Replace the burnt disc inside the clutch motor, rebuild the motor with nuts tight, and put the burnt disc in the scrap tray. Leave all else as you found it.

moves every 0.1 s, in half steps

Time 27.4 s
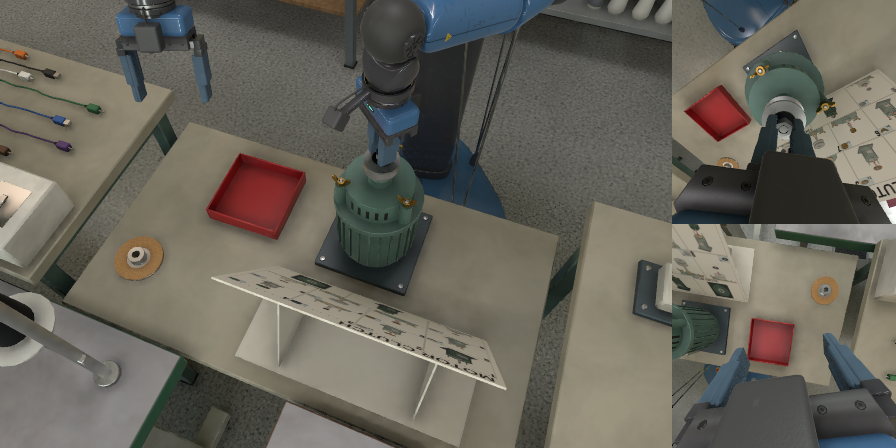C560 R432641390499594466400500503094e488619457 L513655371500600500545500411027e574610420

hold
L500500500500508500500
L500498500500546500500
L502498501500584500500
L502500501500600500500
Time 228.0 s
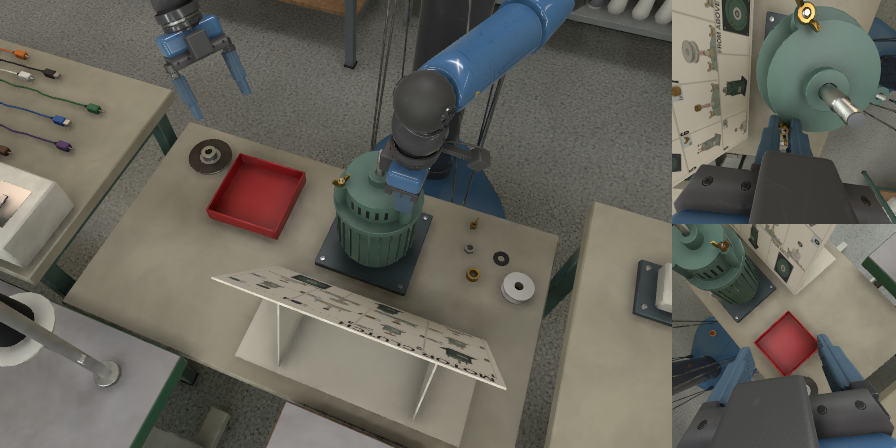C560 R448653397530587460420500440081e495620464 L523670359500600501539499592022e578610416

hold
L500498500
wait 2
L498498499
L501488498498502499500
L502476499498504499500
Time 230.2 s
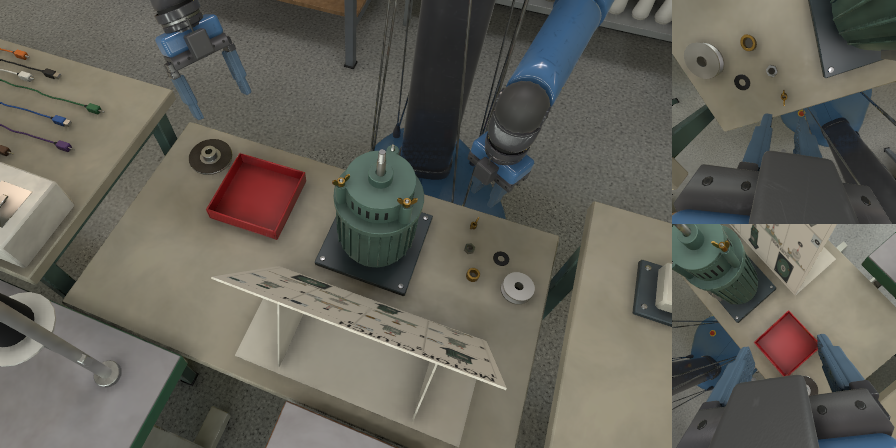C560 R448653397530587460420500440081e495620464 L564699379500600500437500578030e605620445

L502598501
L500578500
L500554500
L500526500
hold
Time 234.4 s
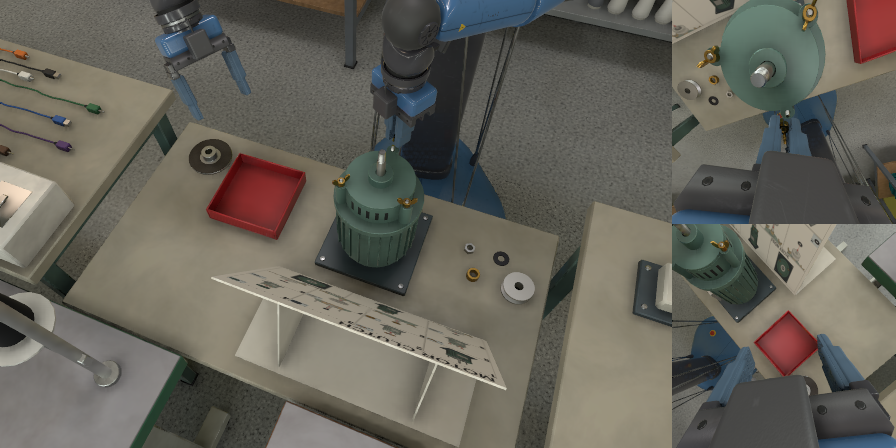C560 R447653397530587460420500440081e495620464 L520663387501600500439501579012e585617431

L495500503
hold
hold
hold
L501504498
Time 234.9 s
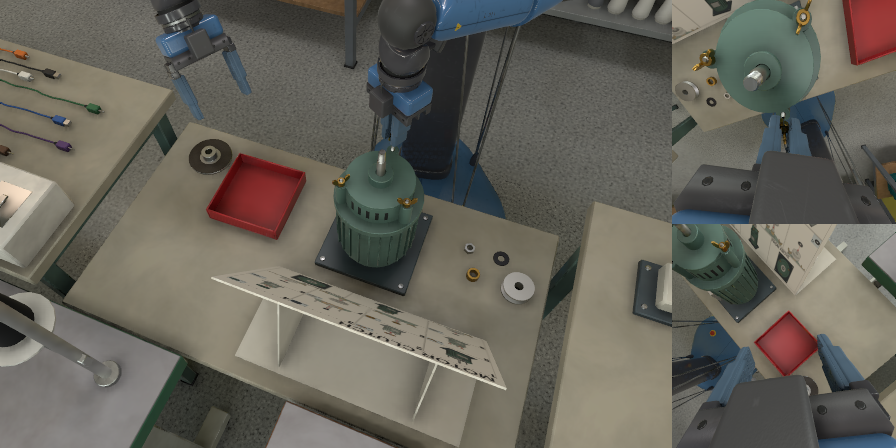C560 R448653397530587460420500440081e495620464 L519663387500600500439500579012e584616431

L501508498
L502510499
L502510501
L502510501
L500510500
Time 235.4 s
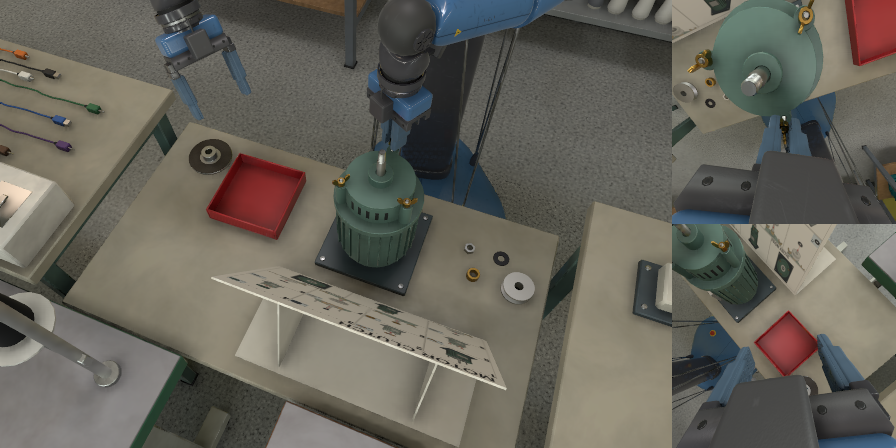C560 R448653397530587460420500440081e495620464 L519665387500600500439500579012e585617431

L500508500
L500508500
L500510500
L500510500
L502510501
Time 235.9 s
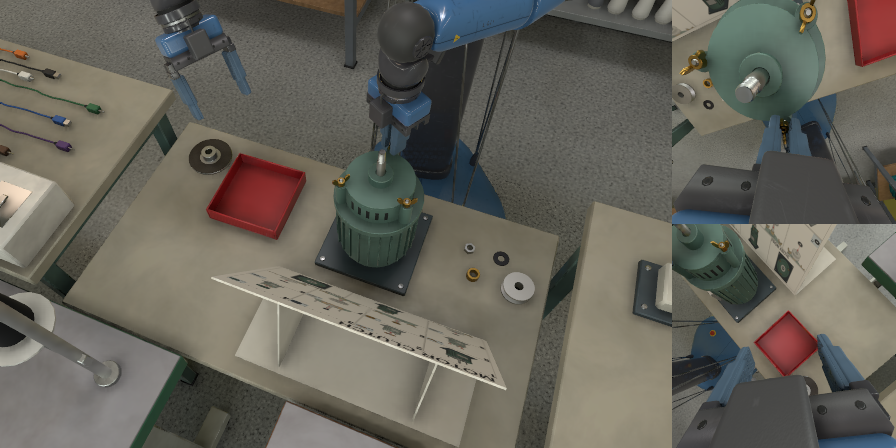C560 R448653397530587460420500440081e495620464 L519669387500600500439500579012e585617432

L502508501
L500504500
hold
hold
L501502498500546500500
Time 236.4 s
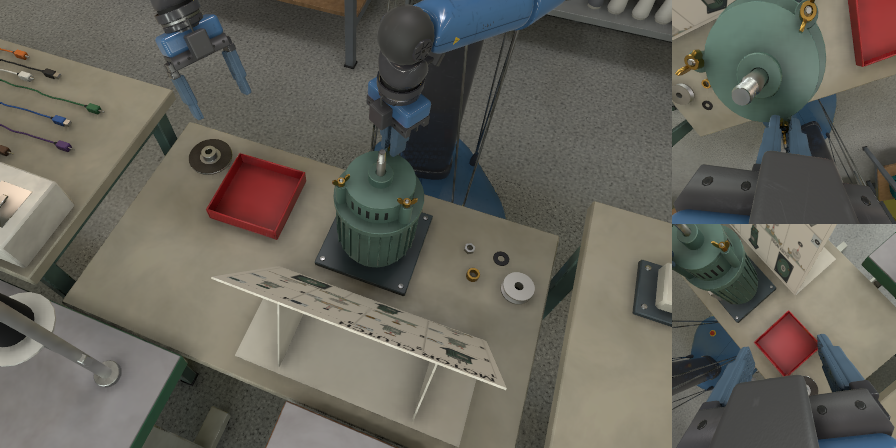C560 R448653397530587460420500440081e495620464 L519669387500600500439500579012e585617432

L501502498500592500500
L501502498500608500500
L500502500500610500500
L500500500500610500500
L502500501500602500518
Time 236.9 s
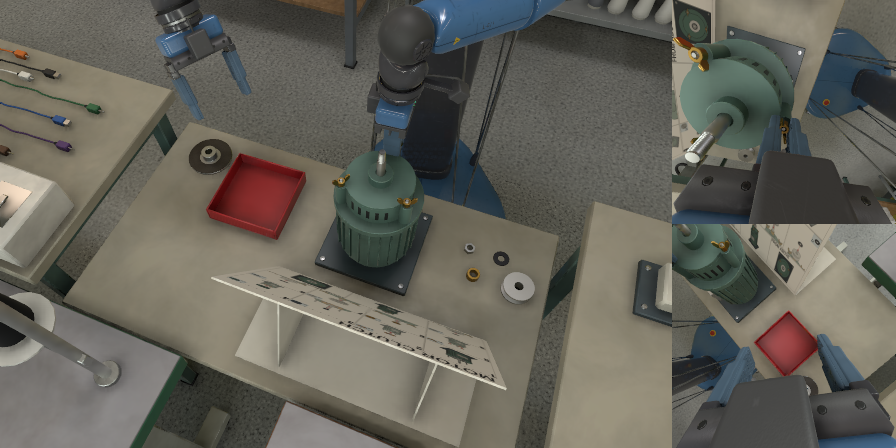C560 R448653397530587460420500440081e495620464 L519669387500600500530500595012e585617432

L502500501500562500500
L502500501500522500500
hold
hold
hold
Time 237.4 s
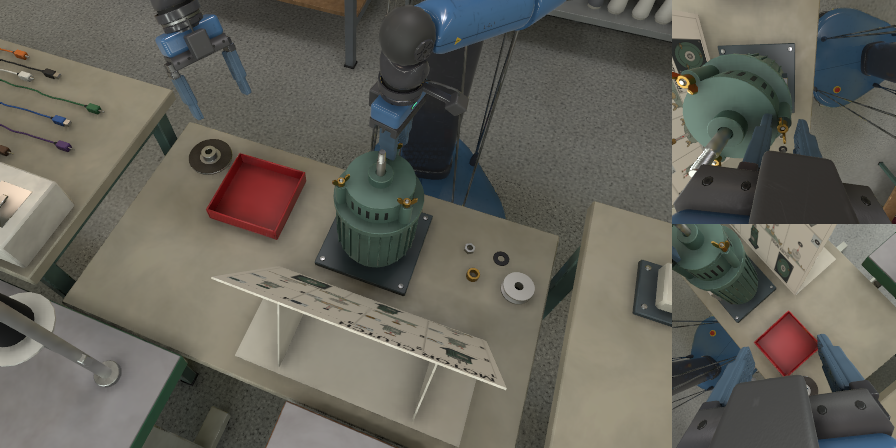C560 R448653397530587460420500440081e495620464 L520670387500600500556500583030e585617432

L496498501500498500500
L484492518500492500500
L475486534500486500500
L484488533500484500500
L501496525500484500500
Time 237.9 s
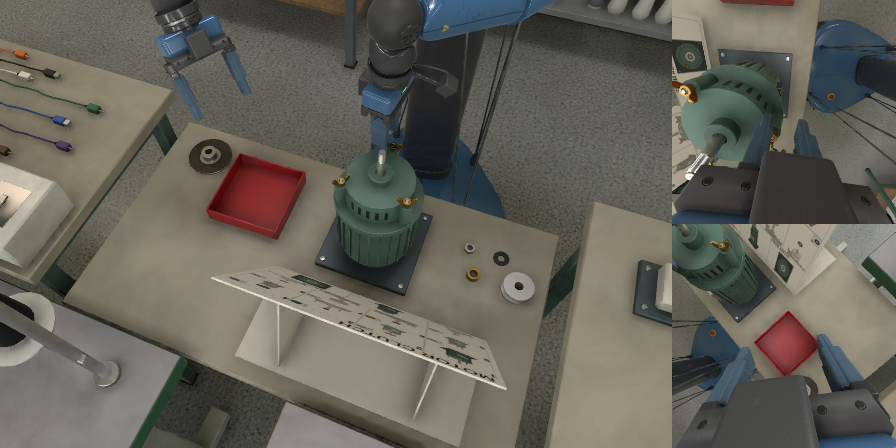C560 R447653397530587460420500440081e495620464 L516667393500600500547500588030e584617433

L511500520500484500500
L513500519502484501500
L517500511502484499500
L520500504501484498500
L518500497500482500500
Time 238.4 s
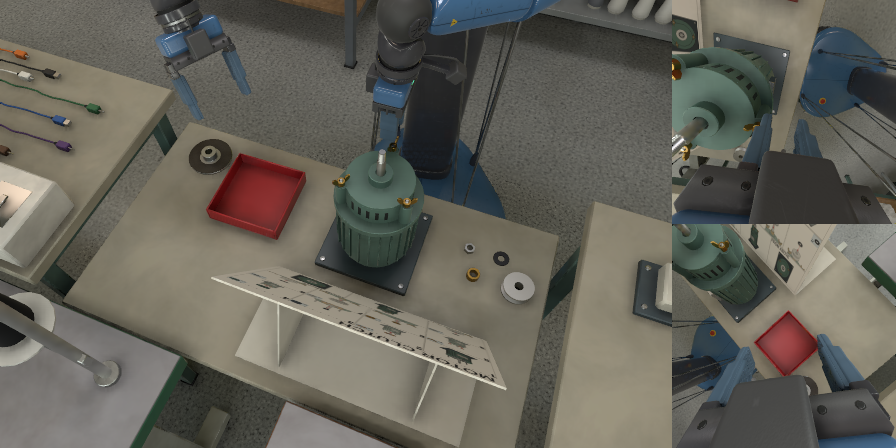C560 R448653397530587460420500440081e495620464 L519667395500600500534500594030e588618435

L521500492500482500500
L535500487501482498500
L540500485500484500500
L524500482500484500500
L504500480500484500500
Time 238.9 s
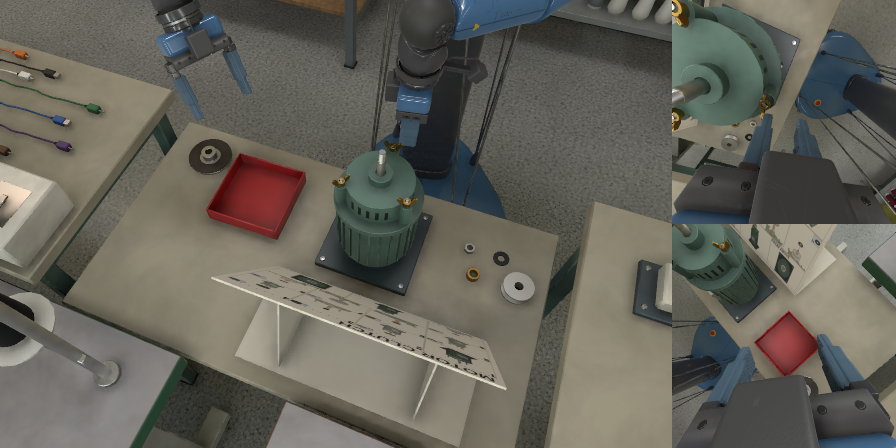C560 R448653397530587460420500440081e495620464 L526668392500600500517500599030e592619436

L492500479500484500500
L487500480498482499500
L482500484498482499500
L478500491500484500500
L476500497500484500500
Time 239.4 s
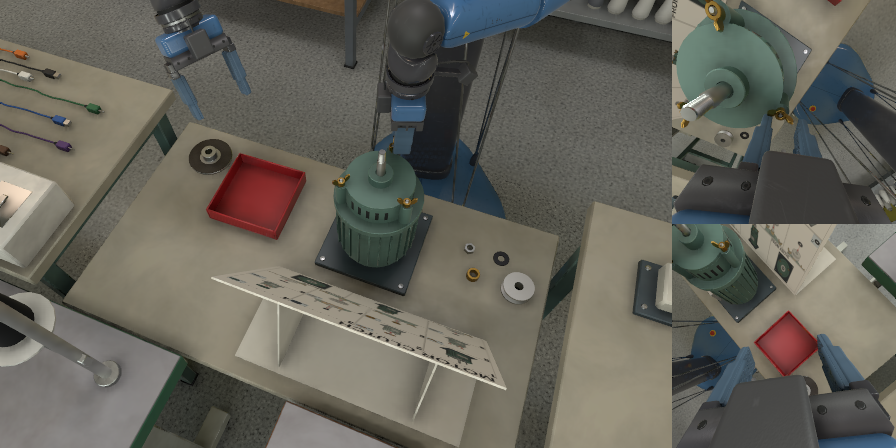C560 R448653397530587460420500440081e495620464 L522668388501600500501500600030e588618433

L470498502499484502500
L460498503499484502500
L453498505500484500500
L467500511500484500500
L485500516500484500500
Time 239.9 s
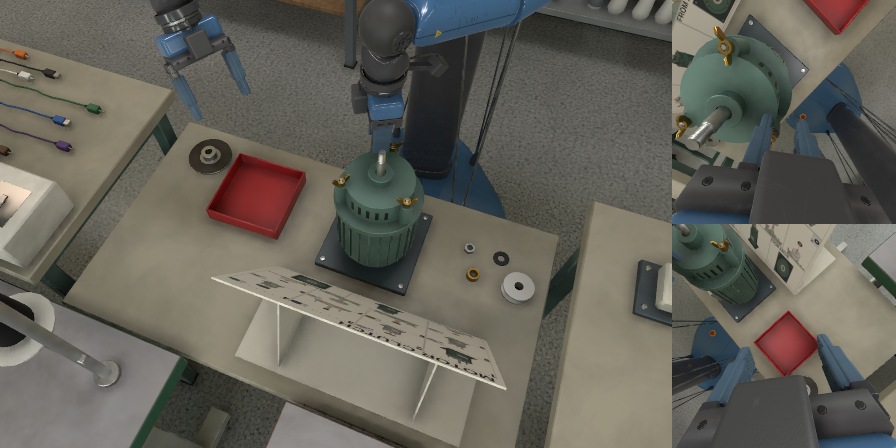C560 R447653397530587460420500440081e495620464 L513668389500600500485500599031e581615431

L496500520500484500500
L502500521499484502500
L509500519500484500500
L514500515502484501500
L518500509502484501500
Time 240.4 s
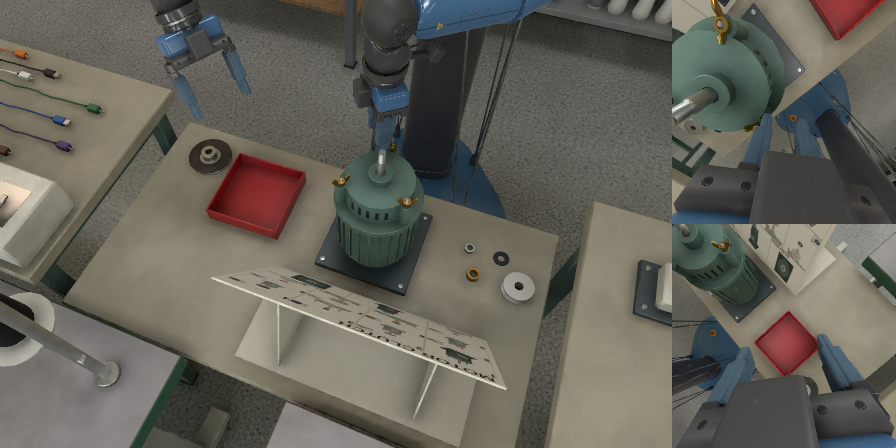C560 R448653397530587460420500440081e495620464 L514668394499600500470500595030e583616433

L522500504500484500500
L535500508501482498500
L543500511501482498500
L531500501500484500500
L514500487500484500500
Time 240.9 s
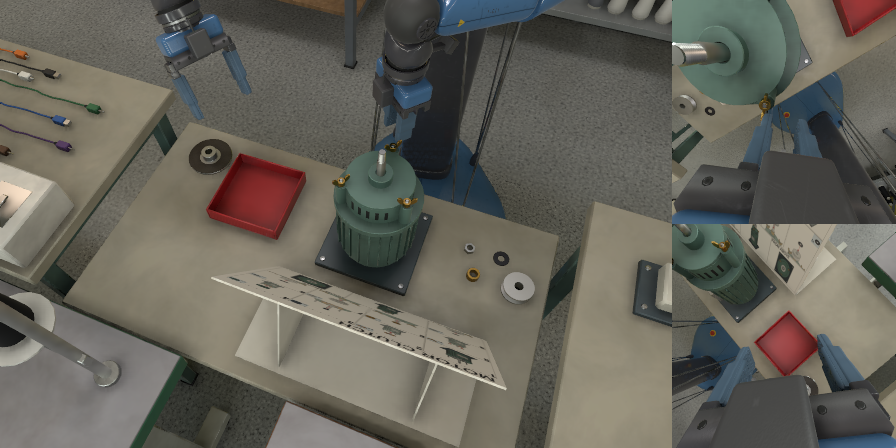C560 R448653398530587460420500440081e495620464 L522668395500600500455500589030e589618436

L506500479500484500500
L503500476500482500500
L494500477500482500500
L487500480500484500500
L482500482500484500500
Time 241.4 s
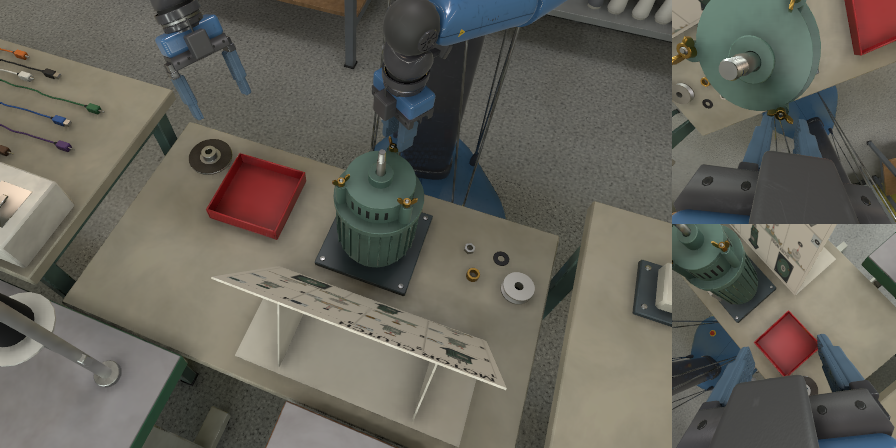C560 R448653397530587460420500440081e495620464 L521668390500600501443499582030e587617434

L473498484498484499500
L464500479498484499500
L460500474500484500500
L469500487500484500500
L479498506499484502500
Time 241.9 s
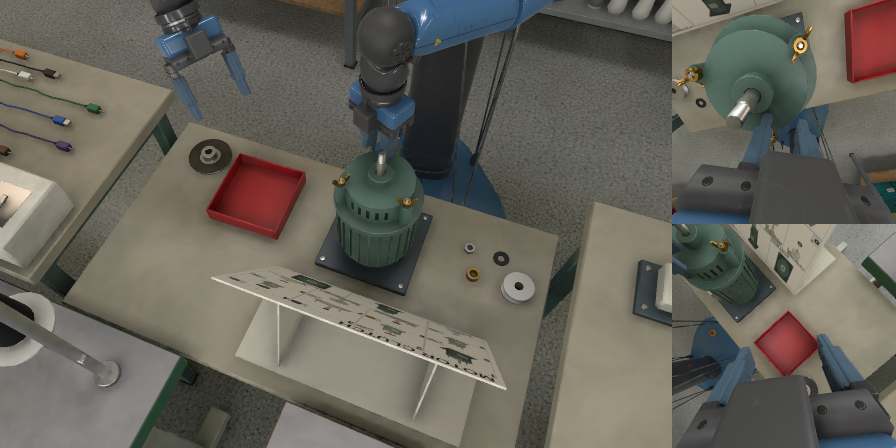C560 R447653397530587460420500440081e495620464 L512668385501600500429500571030e579614428

L487498515499484502500
L489498517499484502500
L494498521500484500500
L500500521500484500500
L509500517500484500500
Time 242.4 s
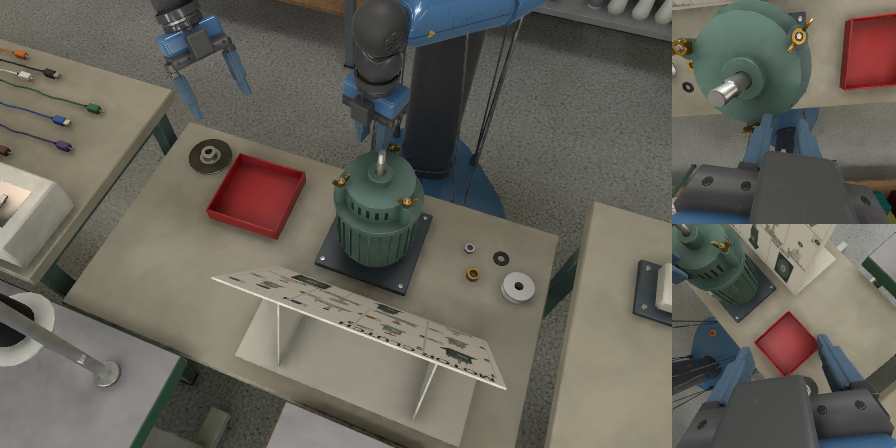C560 R448653397530587460420500440081e495620464 L511668389500600499419500559030e579615430

L516500517502484501500
L523500528502482501500
L528500533500482500500
L526500518500484500500
L521500498501484498500
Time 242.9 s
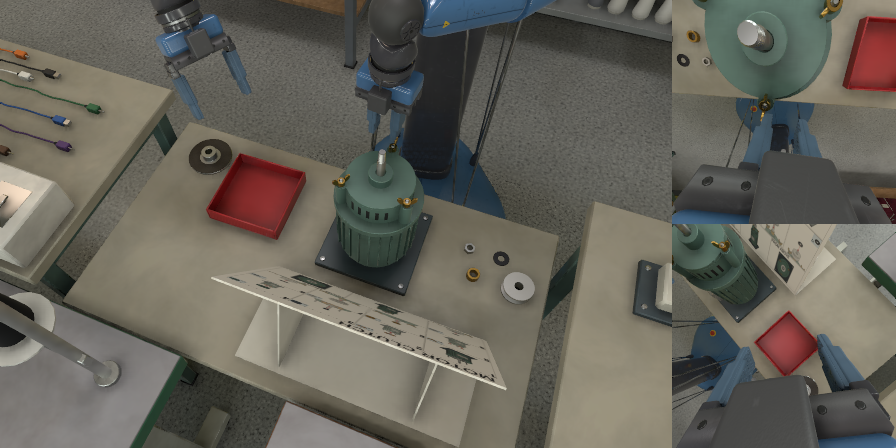C560 R448653398530586460420500440081e495620464 L516668395499600499412500547030e585617434

L517502486501484498500
L515502484501484498500
L510502480500482500500
L505500476500482500500
L497500474500484500500
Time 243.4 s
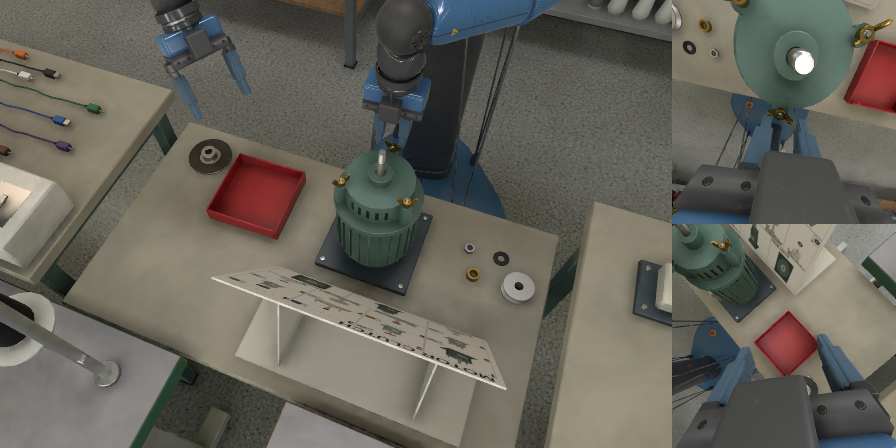C560 R448653397530586460420500440081e495620464 L519668391500600500405500532030e586617433

L491500474500486500500
L491498483500490500500
hold
hold
hold
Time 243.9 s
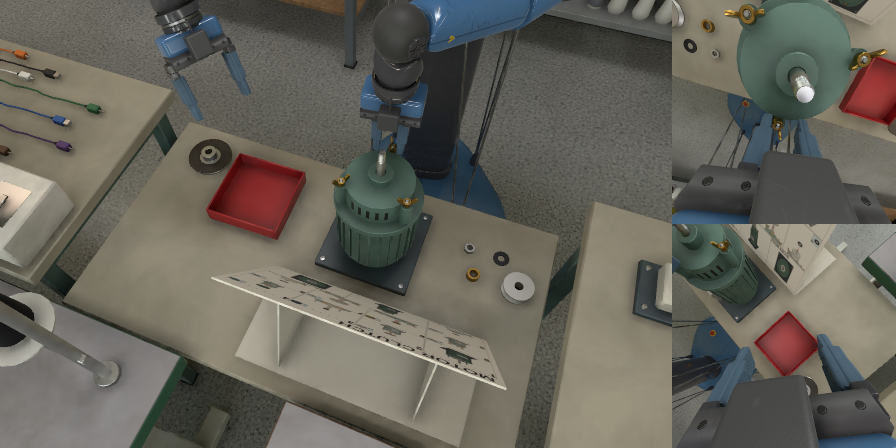C560 R448653397530587460420500440081e495620464 L517668387500600501403500524030e584616431

L508502500
L513504498
L509508497
L504512499
hold
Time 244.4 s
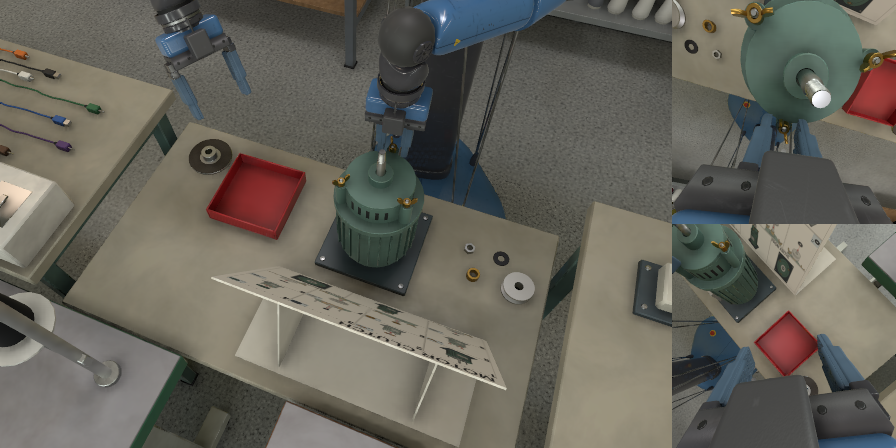C560 R448653397530587460420500440081e495620464 L519670387500600500403500525030e585617431

L500502500
L500500500500500500470
hold
hold
hold
hold
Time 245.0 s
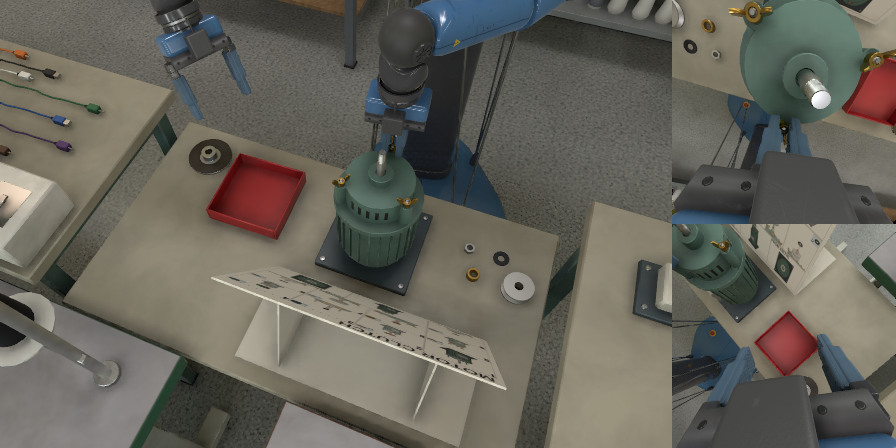C560 R448653397530587460420500440081e495620464 L519670387500600500403500525012e585617432

hold
L500498500500506500500
L500498500498538499500
L500498500498574499500
L500498500500588500500
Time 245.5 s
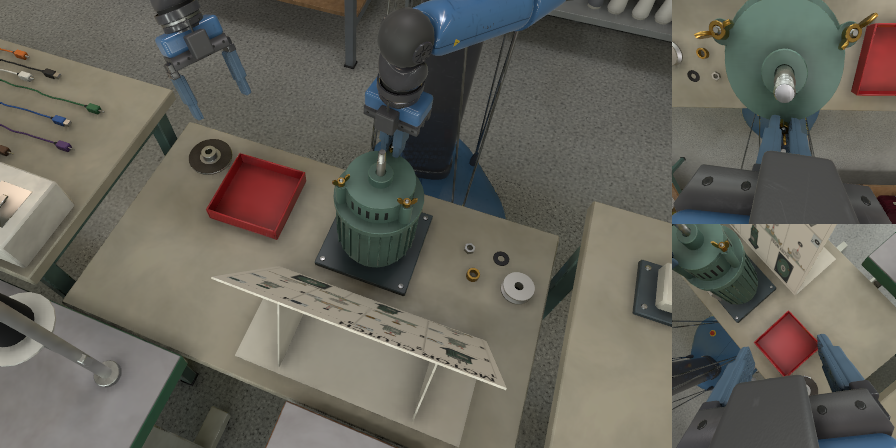C560 R448653397530587460420500440081e495620464 L519670387500600500419500559012e585617432

L502498501500588500500
L502498499500582500500
L502498499500574500500
L502498499498570499500
L502498499498568499500
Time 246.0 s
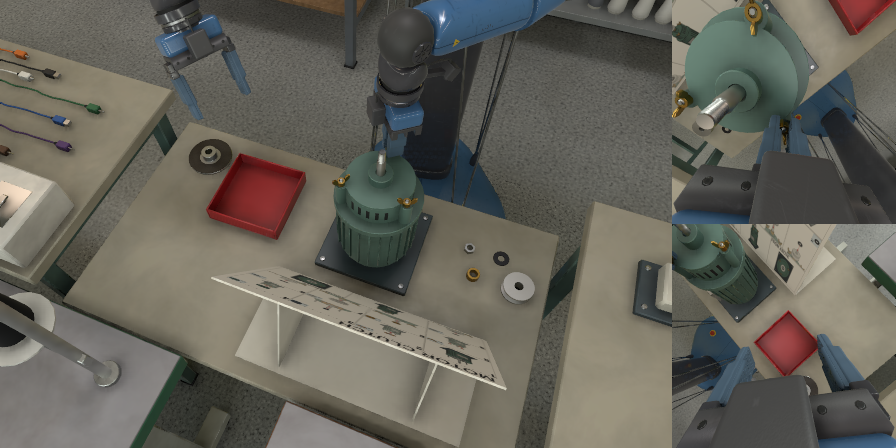C560 R447653397530586460420500440081e495620464 L519670387500600500479500598012e585617432

L502498499500568500500
L502498499500570500500
L502498499498570499500
L502498499498566499500
L502498499498542499500
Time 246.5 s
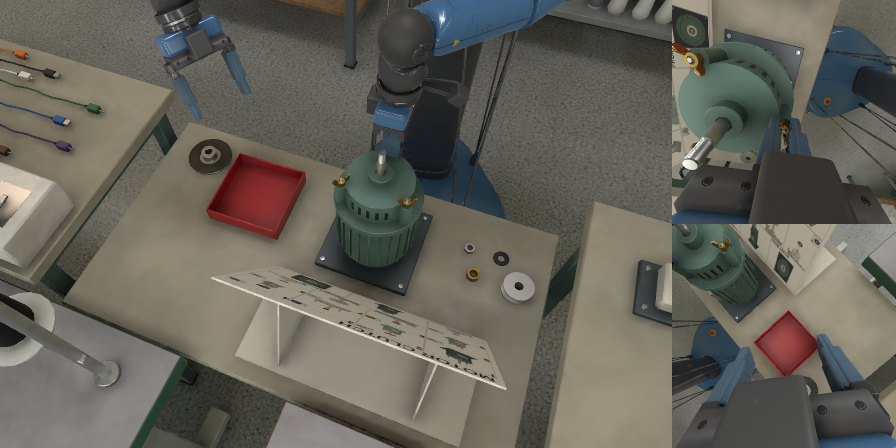C560 R447653397530586460420500440081e495620464 L519670387500600501537500593012e585617432

L502498499498518499500
hold
hold
L502500501500500500500
hold
hold
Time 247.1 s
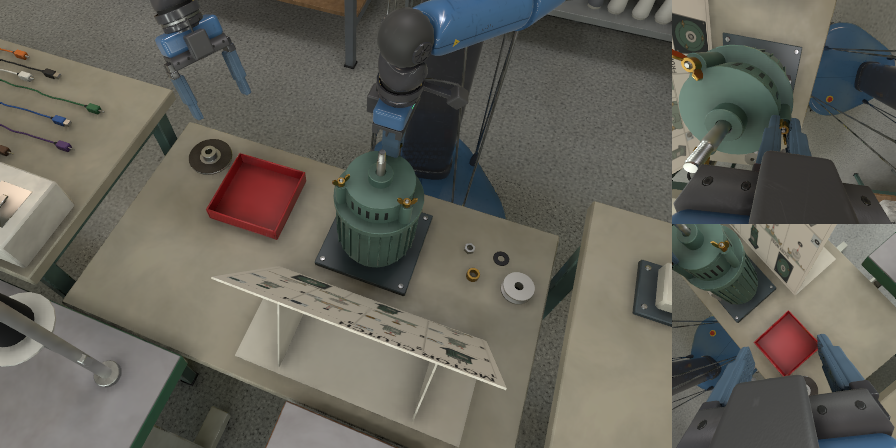C560 R448653397530587460420500440081e495620464 L519670387500600501539500592012e585617432

hold
L500500500500500500500
hold
hold
hold
L500500500500502500518
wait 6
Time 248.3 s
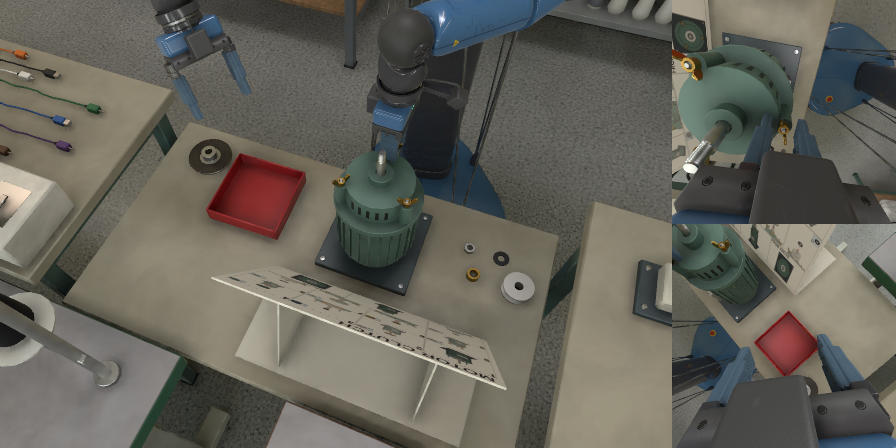C560 R448653397530587460420500440081e495620464 L519670387500600501539499592029e585617431

hold
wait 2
L502488501500502500500
L502476499498504499500
L501472498
L503474497500498500512
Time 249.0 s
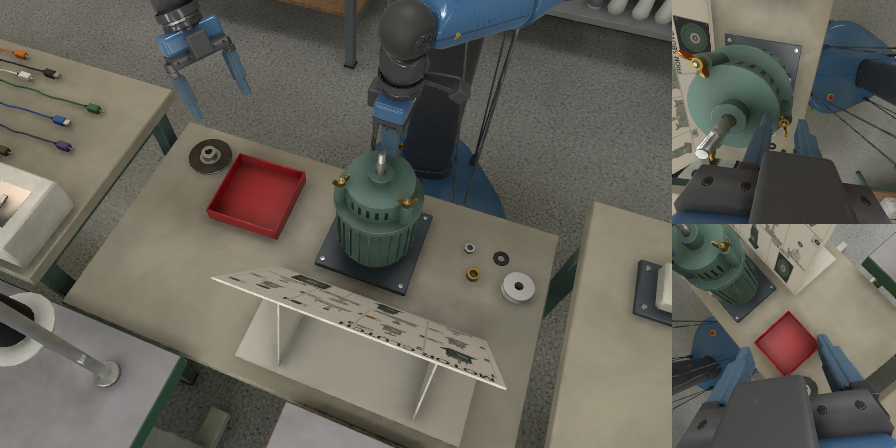C560 R448653397530587460420500440081e495620464 L519666387500600500541500591030e585617431

L517484484501480502500
L536498469502458507500
L554502451503438511500
L564502438502424513500
L569506435500416515500
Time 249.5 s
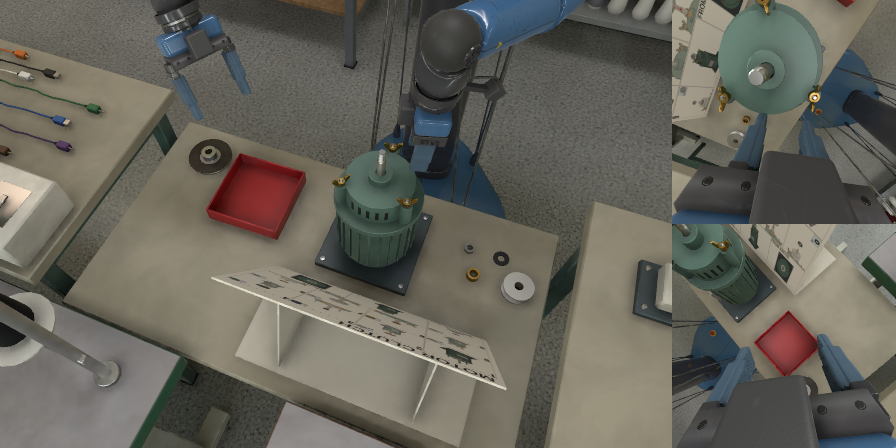C560 R448653397530586460420500440081e495620464 L530665376492600500497500600042e592618432

L569508437496414513500
L564514440495414511500
L559520442493416510500
L553530449489416509500
L550538452490418507500
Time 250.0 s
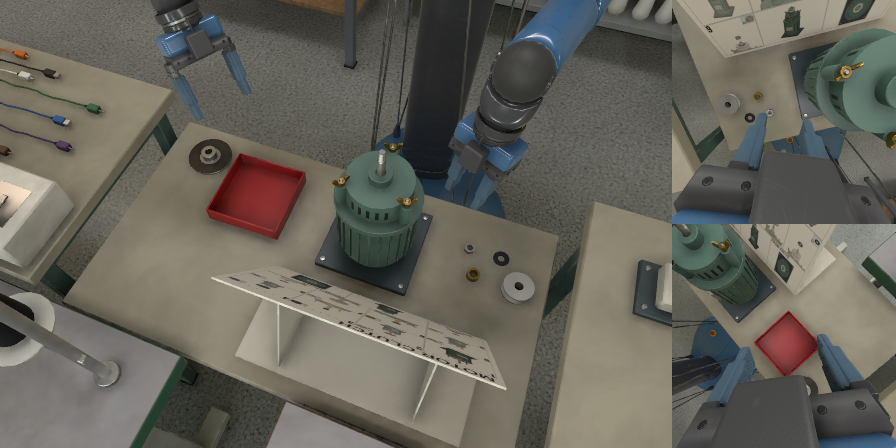C560 R448653397530586460420500440081e495620464 L548670360487598485424500565042e600620436

L547550455492438506500
L543564461493462502500
L536580469496482501500
L526590476
L515596486
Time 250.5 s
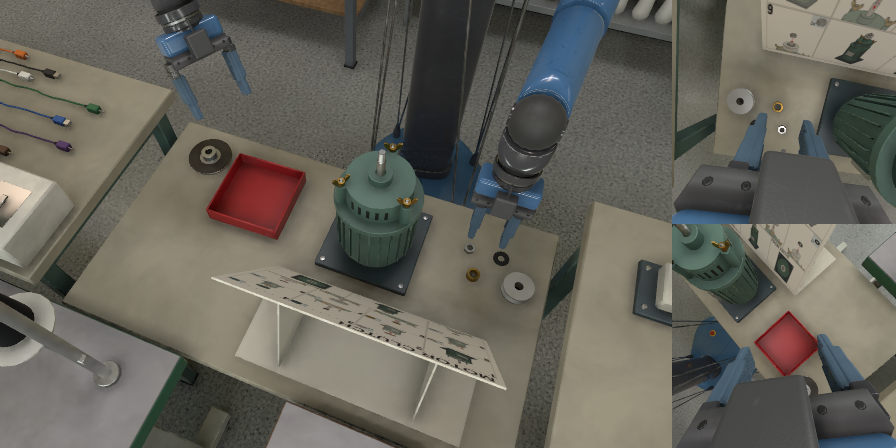C560 R448653397530587460420500440081e495620464 L559689351490597476407499536042e601619435

L508598494
L502596499
L499590502
L498570501
L498548501
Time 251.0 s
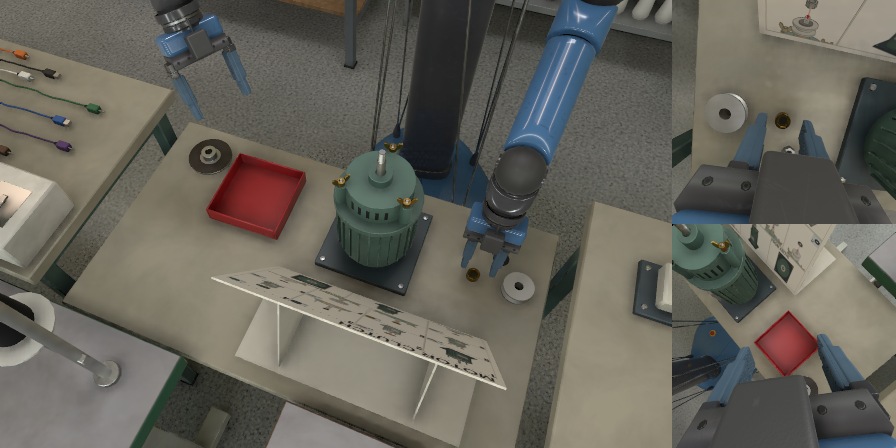C560 R448653397530587460420500440081e495620464 L560714350490597476407500536042e597618426

L499524502
hold
L500498500
hold
L500502500
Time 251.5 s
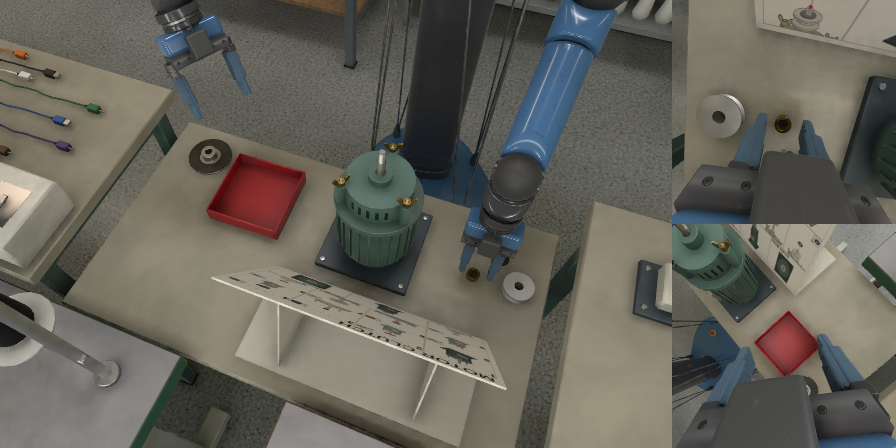C560 R448653397530587460420500440081e495620464 L560717350490597476407500537042e596617424

L499520498
L497538497
L498536499
L499524502
L500512500
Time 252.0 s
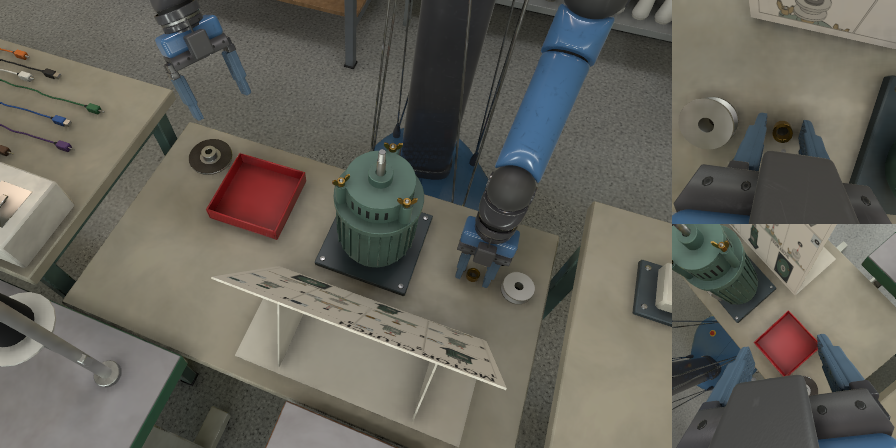C560 R448653397530587460420500440081e495620464 L560725350490597476407500537042e592614417

hold
hold
L499498502500500500460
L500498500500500500460
L500500500500500500460
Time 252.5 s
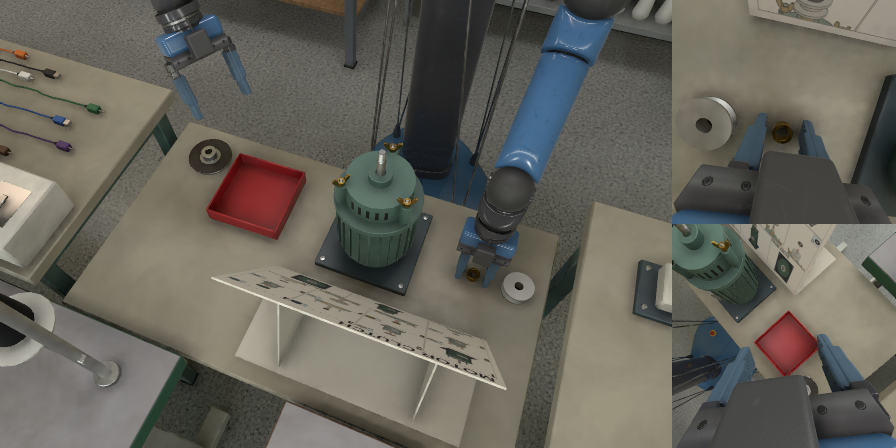C560 R448653397530587460420500440081e495620464 L560725350490597476407500537042e592614417

L500500500500500500462
hold
hold
hold
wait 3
L500490500
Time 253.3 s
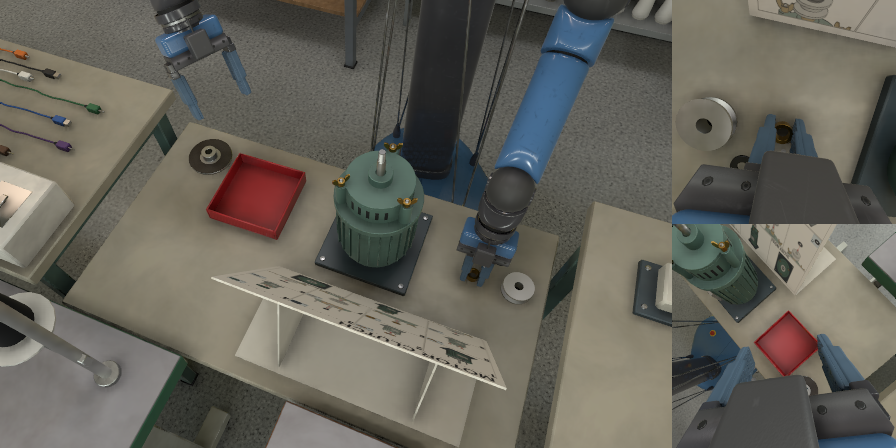C560 R448653397530587460420500440081e495620464 L560725350490597476407500537022e592614416

L500474500
L502448501500504500500
L501422502500506500500
L499406502500508500500
L499398502500510500500
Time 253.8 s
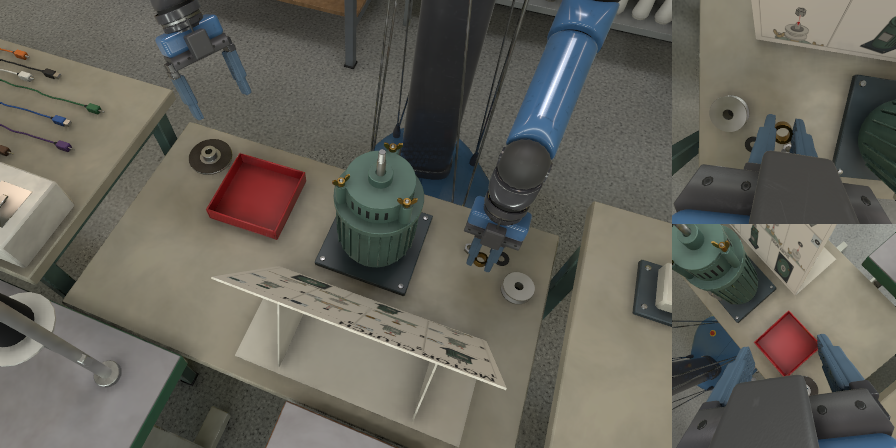C560 R448653397530586460420500440081e495620464 L560705350489597476409500542022e598618429

L500394500500510500500
L498394499500510500500
L496396501501510498500
L493396502501510498500
L483396508502512501500
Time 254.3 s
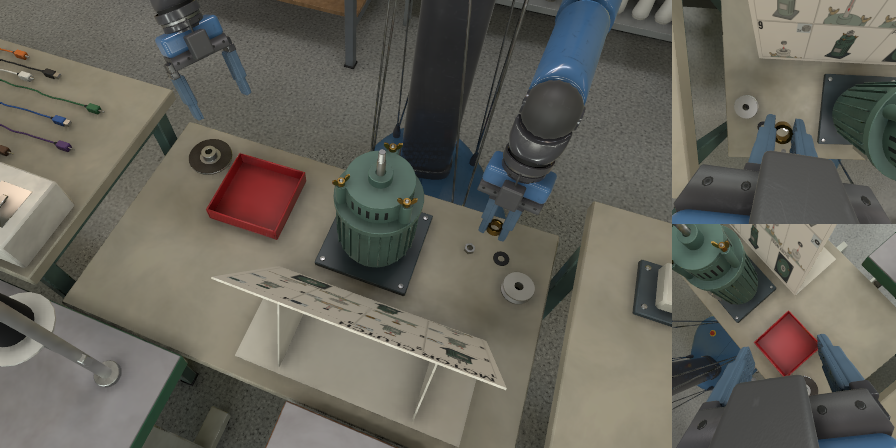C560 R448653397530587460420500440081e495620464 L559679350487596477413500549022e601620436

L471400512502512501500
L455408518500512500500
L438418526500514500500
L424434532500514500500
L414448537500512500500
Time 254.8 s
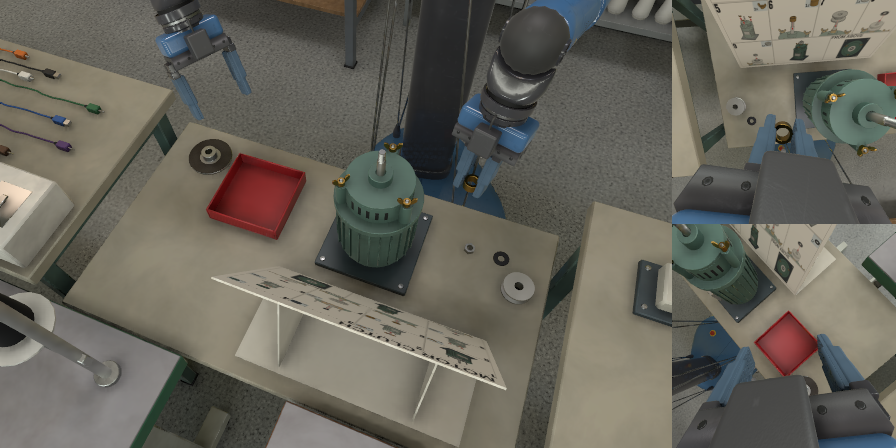C560 R448653397530587460420500440081e495620464 L545655356485596479420500560022e597619433

L407466541502512501500
L402478542502512501500
L404488543500512500500
L408492542500510500500
L428496533501508502500
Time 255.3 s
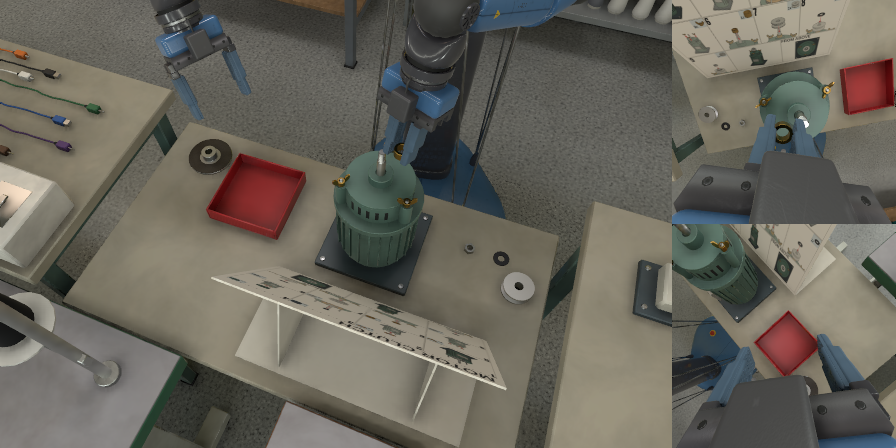C560 R448653397530587460420500440081e495620464 L519650367483597481426501568022e586616429

L450496523
L473498513500502500500
L493500504500502500500
L500500500
hold
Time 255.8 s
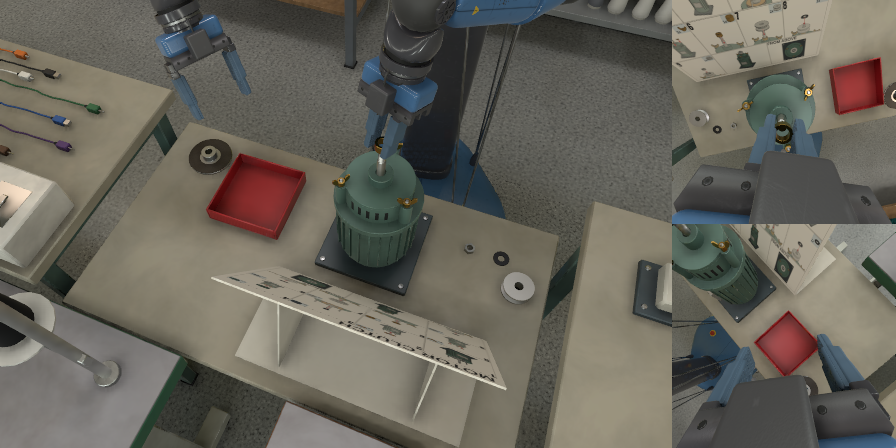C560 R448653397530587460420500440081e495620464 L512649370482597482428500570022e583615428

hold
L500504500
L500508500
L502510501
L502510501
